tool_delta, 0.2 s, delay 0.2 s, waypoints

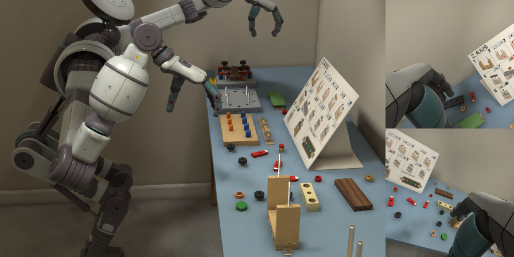R -20 608 1446, 2 100 1, 98 -1 -22, 119, tips 21 -14 152, 30 130 154, 6 130 155. L 272 559 2104, 1 100 0, -100 1 1, 61, tips 22 -17 153, 33 -98 155, 9 -99 155. Base. Camera 1696, -1 42 91, 100 3 0

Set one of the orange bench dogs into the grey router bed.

R497497502501499501500t500500500i500500500m500500500 L530535545499500505473t500485500i500512500m500512500
